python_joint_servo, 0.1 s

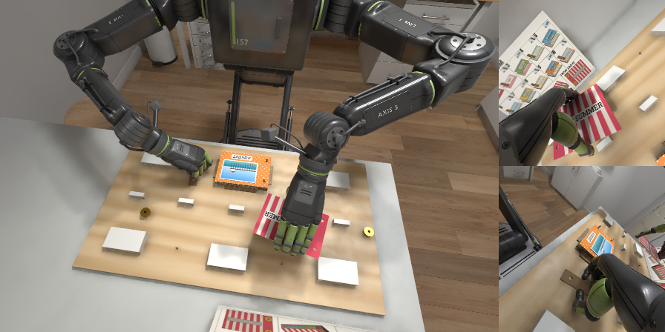R joints 70 52 -83 103 106 -60 -55, 411 -141 7, -1 0 -100, -12 99 0, 10, tips 18 29 107, 18 63 108, 6 43 69, -10 40 62, -21 40 56. L joints 100 38 -106 100 63 -57 62, 562 127 96, 0 -1 -100, -98 19 0, 96, tips 6 2 124, 22 -114 120, 4 -112 124, -14 -115 119, -28 -113 96. Torso joints 331. Base. Camera 777 59 636, -54 -6 -84, -14 99 2
right.servo_j([1.216, 0.908, -1.446, 1.799, 1.849, -1.049, -0.966])
right.gripper.move(0.010)
right.move_thumb(0.018, 0.029, 0.107)
right.move_index(0.018, 0.063, 0.108)
right.move_middle(0.006, 0.043, 0.069)
right.move_ring(-0.010, 0.040, 0.062)
right.move_little(-0.021, 0.040, 0.056)
left.servo_j([1.739, 0.669, -1.853, 1.738, 1.106, -0.989, 1.078])
left.gripper.move(0.096)
left.move_thumb(0.006, 0.002, 0.124)
left.move_index(0.022, -0.114, 0.120)
left.move_middle(0.004, -0.112, 0.124)
left.move_ring(-0.014, -0.115, 0.119)
left.move_little(-0.028, -0.113, 0.096)
torso.move(0.331)
base.move(0.000, 0.000, 0.000)

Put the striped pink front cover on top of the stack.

right.servo_j([1.216, 0.907, -1.446, 1.798, 1.848, -1.048, -0.966])
right.gripper.move(0.000)
right.move_thumb(0.017, 0.033, 0.104)
right.move_index(0.019, 0.056, 0.105)
right.move_middle(0.006, 0.043, 0.066)
right.move_ring(-0.010, 0.040, 0.059)
right.move_little(-0.021, 0.041, 0.054)
left.servo_j([1.749, 0.836, -1.854, 1.844, 1.147, -0.947, 0.932])
left.gripper.move(0.086)
left.move_thumb(0.006, -0.005, 0.125)
left.move_index(0.022, -0.112, 0.121)
left.move_middle(0.004, -0.111, 0.125)
left.move_ring(-0.014, -0.112, 0.121)
left.move_little(-0.028, -0.112, 0.096)
